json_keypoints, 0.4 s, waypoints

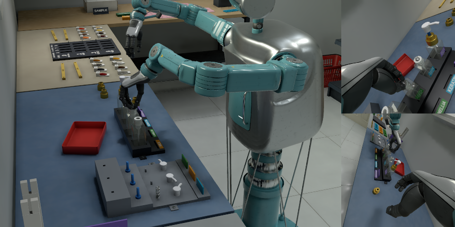R 451 -421 217, 0 0 -100, 65 76 0, 54, tips 15 12 125, 24 81 126, 7 81 126. L 550 -35 146, 2 0 -100, -94 34 -2, 5, tips 15 -37 125, 25 -57 126, 7 -58 125. Base. Camera 861 1461 839, -26 -86 -43, -96 29 0
{"right": {"points": [451.4, -420.9, 337.4, 427.2, -449.7, 217.6, 475.2, -392.8, 217.3], "thumb": [14.8, 11.9, 124.5], "index": [24.3, 81.1, 125.7], "middle": [6.9, 81.4, 125.6]}, "left": {"points": [548.0, -34.8, 265.8, 538.3, -30.8, 145.6, 562.1, -39.4, 146.0], "thumb": [15.2, -37.1, 124.9], "index": [24.5, -56.5, 125.6], "middle": [6.5, -58.1, 125.3]}, "base": [0.0, 0.0, 0.000]}

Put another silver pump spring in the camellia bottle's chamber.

{"right": {"points": [451.1, -420.7, 337.7, 426.6, -449.8, 217.8, 475.4, -392.3, 217.6], "thumb": [14.9, 10.9, 124.5], "index": [24.3, 81.3, 125.7], "middle": [6.9, 81.5, 125.5]}, "left": {"points": [549.1, -33.9, 275.0, 532.3, -27.5, 154.7, 569.6, -41.0, 155.3], "thumb": [15.1, -29.4, 124.9], "index": [24.4, -63.9, 125.5], "middle": [6.5, -65.3, 125.3]}, "base": [-0.4, -0.4, 0.000]}
